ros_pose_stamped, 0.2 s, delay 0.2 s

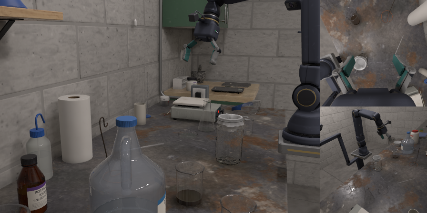R 458 6 359, 16 33 -93, 95 -31 5, 96. Camera 199 1051 453, 34 -91 -22, -94 -35 0
pose: {position: {x: 0.4580, y: 0.0058, z: 0.3593}, orientation: {x: -0.791, y: -0.583, z: -0.165, w: 0.090}}
gripper: {position: 0.0960}

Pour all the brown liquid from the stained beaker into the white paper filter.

pose: {position: {x: 0.4375, y: 0.0834, z: 0.2941}, orientation: {x: -0.762, y: -0.606, z: -0.193, w: 0.123}}
